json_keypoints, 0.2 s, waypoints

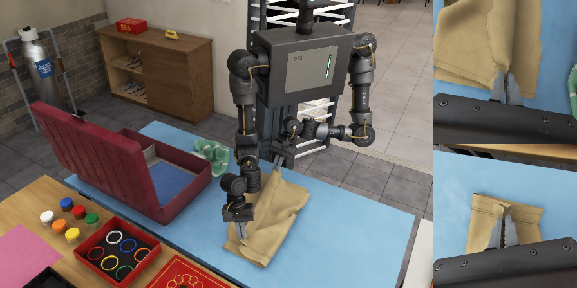R 448 -405 81, 33 5 -94, -43 -88 -19, 4. L 151 -126 95, 23 -42 -88, -74 -66 12, 6. Base. Camera 1232 -727 1104, -78 23 -58, 31 95 -3
{"right": {"points": [407.8, -410.3, 194.5, 452.7, -394.3, 83.7, 442.3, -415.5, 79.0]}, "left": {"points": [123.8, -75.5, 200.2, 141.4, -134.0, 96.1, 160.5, -117.1, 93.0]}, "base": [0.0, 0.0, 0.000]}

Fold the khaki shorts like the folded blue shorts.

{"right": {"points": [402.5, -417.4, 191.0, 449.3, -399.5, 81.5, 440.6, -416.9, 76.7]}, "left": {"points": [120.2, -78.8, 195.1, 135.3, -138.6, 91.3, 155.5, -121.0, 87.6]}}
